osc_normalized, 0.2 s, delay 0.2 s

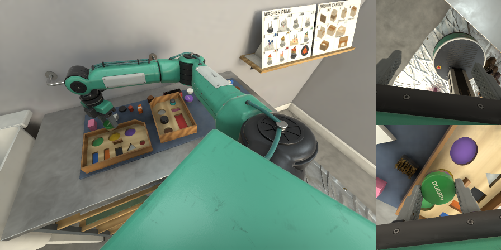R 611 -151 106, -1 -1 -100, -96 -29 1, 50. L 447 306 345, 0 0 -100, 0 -100 0, 110. Base. Head -50 50. Camera 91 -69 566, 42 -48 -77, -76 -64 -1

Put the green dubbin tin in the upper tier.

[0.045, 0.169, -0.051, 0.000, 0.000, 0.000, 0.28, 0.000, 0.000, 0.000, 0.000, 0.000, 0.000, -1.00, 0.002, 0.002, -0.002, 0.000, 0.000]
